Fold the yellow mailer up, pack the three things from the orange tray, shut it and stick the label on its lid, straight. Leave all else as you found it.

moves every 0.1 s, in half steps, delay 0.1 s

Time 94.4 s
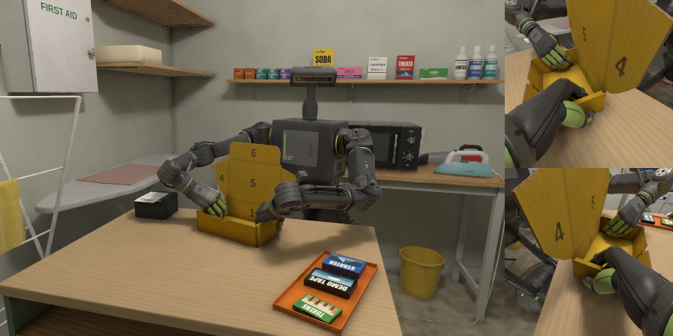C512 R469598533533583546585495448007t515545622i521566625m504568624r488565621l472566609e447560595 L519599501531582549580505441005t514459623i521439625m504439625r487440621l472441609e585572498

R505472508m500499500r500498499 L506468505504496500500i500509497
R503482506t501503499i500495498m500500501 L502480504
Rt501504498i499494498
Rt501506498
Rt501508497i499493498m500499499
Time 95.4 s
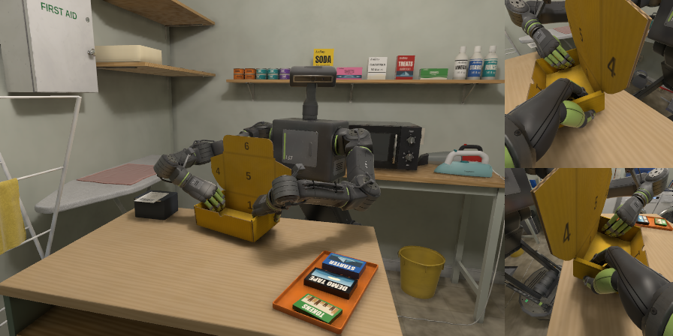C512 R465594540538581544580494440007t515545623i521566625m504568624r487565621l472566609e447559603 L512595504534581548576506436005t514459623i521439625m504439624r487440621l472441609e577571495

Rr500498499 Lt502490496i499509497r500502499 B504507453
Rt501503499 Lt502489496 B503505468
Rt501504499 B501502486
L504498502
hold
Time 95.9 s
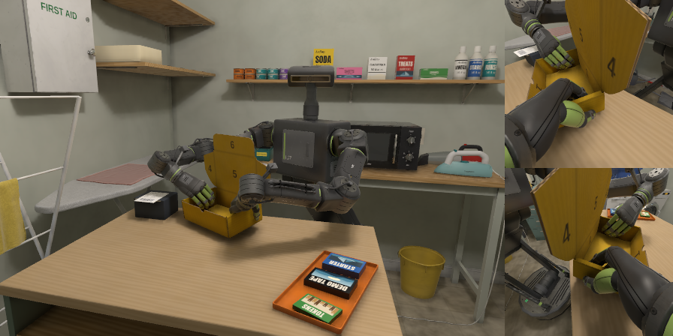C512 R459594548543581539574494433007t515545623i521566625m504568624r487565621l472566609e448559612 L502595507539581544569506428005t514459623i521439625m504439624r487440621l472441609e566571492

Ri500494499
Lt501494498i500507498m500501500
Rt501505498i500493498m500499500 Lt501492498i500508498m500502500
Rt501507497 Lt501491497
Rt501508497i500492498 Lt502489496i499509497m500503499
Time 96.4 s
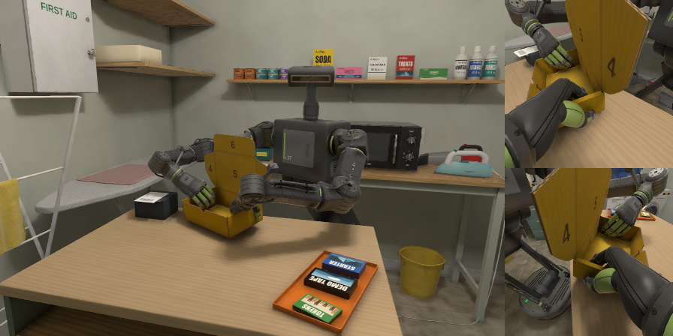C512 R459594548543581540574494433006t515545623i521566625m504567624r487565621l472566609e448559612 L502595507539581545569506428005t514459624i521439626m504439625r487440621l472441609e566571492

Rm500499500r501498500
Rt501503499i500494499m500500501r501499500 Lt501494498i499507498m500501499
R506498499498498500500 L506498499498500502500
R523498488492494505500t501504498r500498499 L522500494495504506500t501492497i500508497
R542502478489492507500 L537502487491506509500t501490497m501502499
R548508472492494505500t501504499r499500500 L543508482495504506500t501493498i500507498m501501500
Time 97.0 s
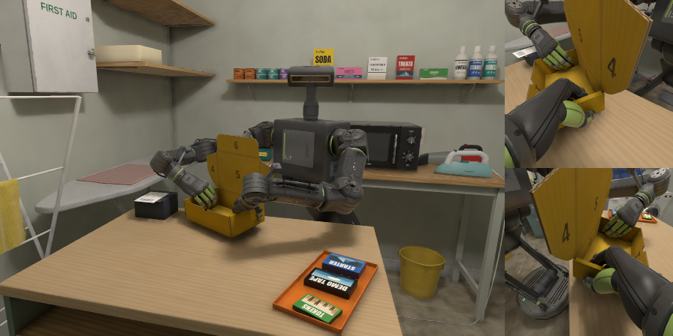C512 R464595545538585537577493436008t515543623i521564625m504567625r488563621l472566609e448560612 L507596505537584540567505426006t514460624i521440625m504440624r487441620l472441609e571572491

R544514472t500503499i499497499 L542514478t501492497m500501500
R538516475500498500500t500504499 L538516479t501490496r500499501
R530516479 L530516481500498500500t501488496i500507498
R519518488 L519518490i500508497m500501499
R510518497 L508518499t501488496r500501500
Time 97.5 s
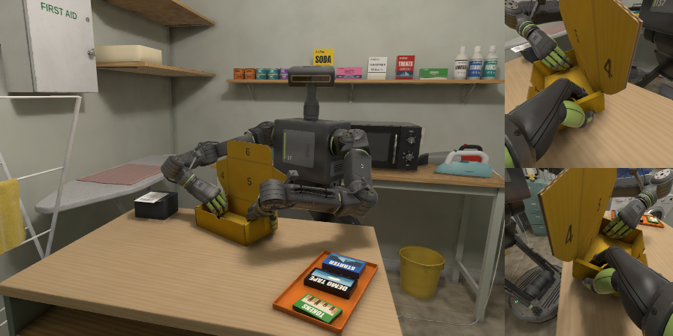C512 R472600539538585537578493437008t515542624i520564625m504567625r487564621l472566609e451563607 L515601500536584540568506427005t514460624i521440625m504440624r487441621l472441609e579574489

R504510502 Lt501488496i499509497
Rt501506498 L500502504t501490496i499507497m500501500
Rt501508497 Lt501488495i499508497
Rt501509497i500496499m500499499 Lt501487495r500501500
Rt500507498i500497500 Lt501491497i500506498
Rt500502500i500499500m500500501 L500498502t500497500i500502500r501500500
R502496502t500498500i500501500m500502501r500501500l500501500 L500496502t500501500i500499500m500498500r500498500l500499500
Rt500496500i500504500m500505501r500504500l500504500 L502496502500500500500t500503500i500496500m500496500r500496500l500496500
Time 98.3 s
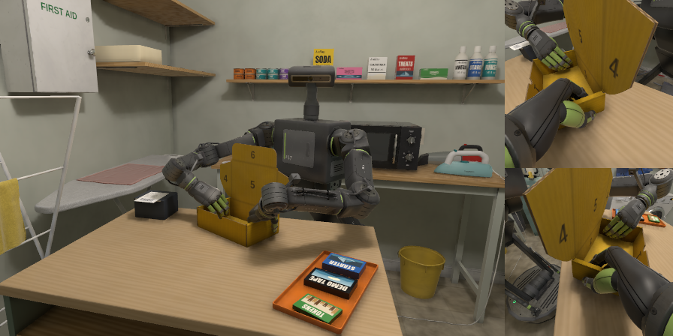C512 R472601539537585537578493437009t515541624i520564625m504567625r487564621l472566609e451564607 L515602500535585539568506427007t514462624i520439625m504440624r488441621l472441609e579575489

R500494504t500493500i500506500m500506500r500506500l500506500 L502494502t500506500i500494500m500494500r499494500l500493500
R500494504500500500500t500473499i500518500m500515500r500517500l500517500 Lt501523500i500481500m500486501r500485500l500486501
R500492502t500465500i500528500m500523500r500525501l499524499 L500492502500498498500t501531500i500472500m500472501r500473500l498474500
R499476494506506501500t500460500i500527501m500530500r501528501l499529494 L494476499499494494500t501538500i500466500m500465501r501471502l498469496
R497456488512510503500t500465496i500531494m500532494r501527497l499527488e502468478 L487454491499490490500t501534497i500466494m500461495r500468498l499470490
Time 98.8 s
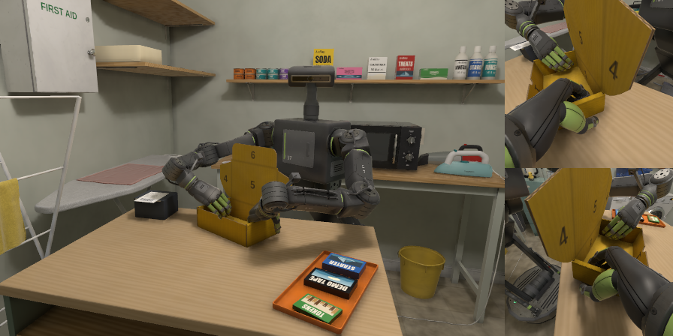C512 R472598539538585538576495436072t515506625i520593626m504593626r487591622l471593608e451562606 L515599499536584540569504428068t515493625i520409626m504411626r487414622l471413609e579574489

R491440485506508505500i501519494m500519496r501517497l501516491e500456478 L485438485495490494500t500528493i501477493m500476495r500473495l501479490e483458487
R483432483499506510500t500488496i501509496m500509497r500513497 L484432481490492501500i501487494m500486495r500481495l502488493e490444483
R479426484489504513500t500495498m500501501l500504497 L486426475485496509500i501491495r500489496l501492495e493442485
R475428492481500516500m500500501 L491428469483496516500i500493496l500495496
R470452519475494516500 L514456449485486517500
